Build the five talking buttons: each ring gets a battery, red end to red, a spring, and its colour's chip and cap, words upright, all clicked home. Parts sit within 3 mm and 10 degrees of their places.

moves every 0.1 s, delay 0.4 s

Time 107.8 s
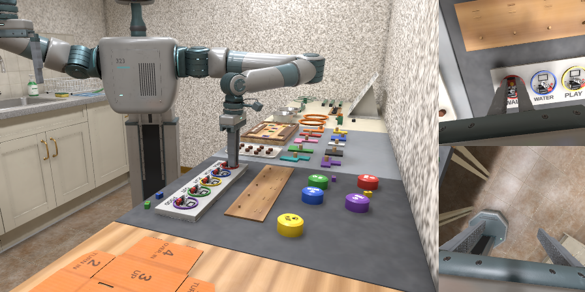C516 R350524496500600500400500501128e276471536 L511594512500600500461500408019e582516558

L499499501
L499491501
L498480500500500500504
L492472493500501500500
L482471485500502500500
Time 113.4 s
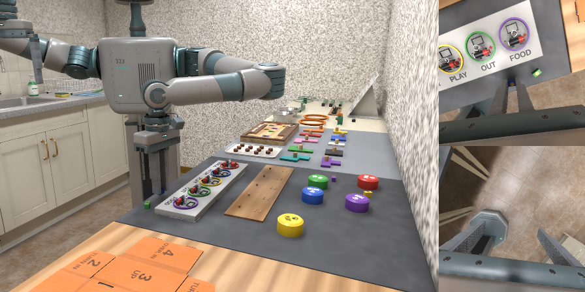C516 R349524496500600500400500501128e276471536 L460593462500600499445499416019e538520499

L554486540501494500500
L554489540501494500500
L552493538501494499500
L548497536501494499500
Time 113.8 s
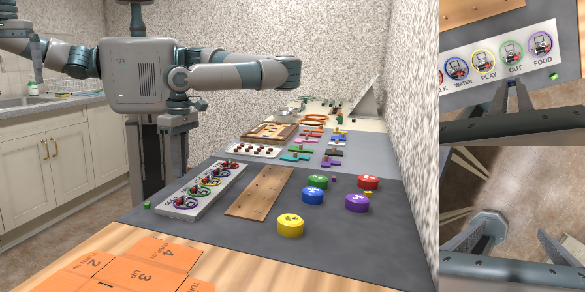C516 R350524497500600500400500501128e276471536 L476585473500600499451499413019e553516511

L541502531501495499500e529496543
L533506525500496500500
L522509517
L513510510
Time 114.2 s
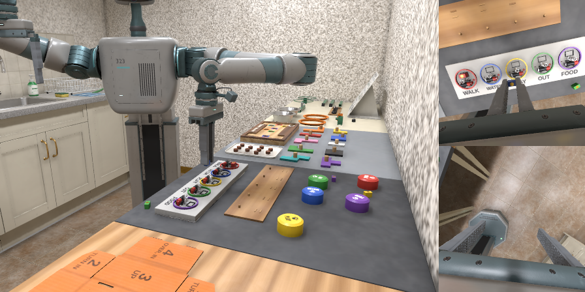C516 R350524497500600500400500501128e276471536 L494582487500600499458499409019e569515529

L505507505
L502503502
hold
hold
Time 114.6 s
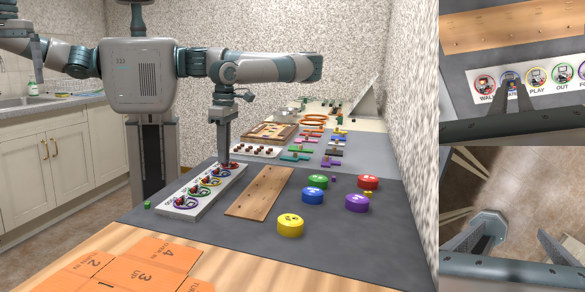C516 R350524497500600500400500501128e276471536 L504585494499600499461499408019e575515540

hold
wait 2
L499499500
hold
hold
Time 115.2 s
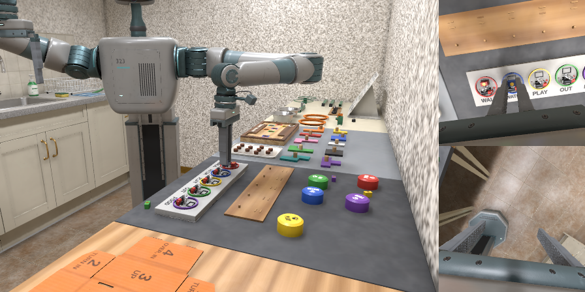C516 R350524496500600500400500501128e276471536 L504586494500600499461499408019e576515541

hold
L499505502
L499511502
L499515502
L499514501500499500500
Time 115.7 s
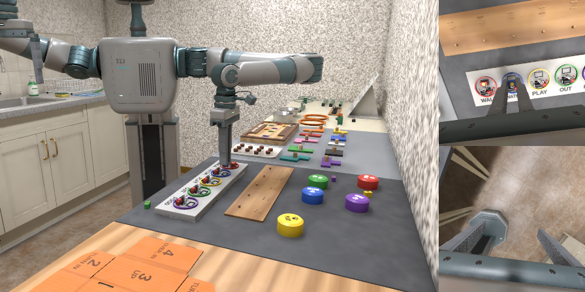C516 R350524496500600500400500501128e276471536 L504586494500600499461499408019e576515540

L500511501
L500509502
L500508502
L500508501
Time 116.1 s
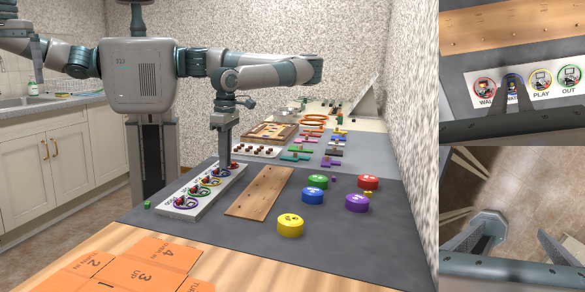C516 R350524496500600500400500501128e276471536 L504590494500600499461499408019e575517540

L499510501
L499513501
hold
hold
